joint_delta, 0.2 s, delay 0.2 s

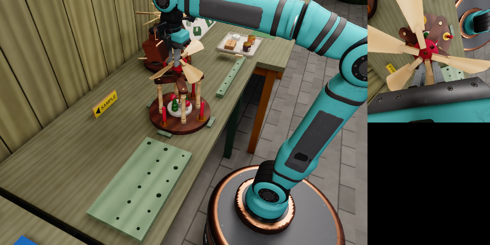R joints -15 -14 102 -2 92 -82, 498 107 265, 0 -3 -100, -99 -11 0, 19. Camera -76 694 742, 49 -54 -68, -75 -67 0

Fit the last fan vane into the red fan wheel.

R510506447502547524500
